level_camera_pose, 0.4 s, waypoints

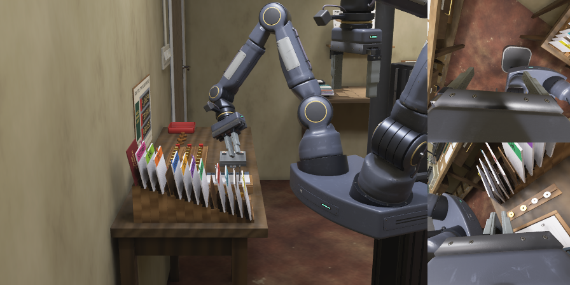R 61 467 1663, 17 70 -69, -79 52 33, 13. L 290 175 1115, 0 100 0, -37 0 93, 110. Base. Camera 619, 0 25 97, 100 1 0
R515617666517570431421552533013 L572544529500600500463500593110 B500500500

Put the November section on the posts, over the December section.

R513611649518587454405527514013
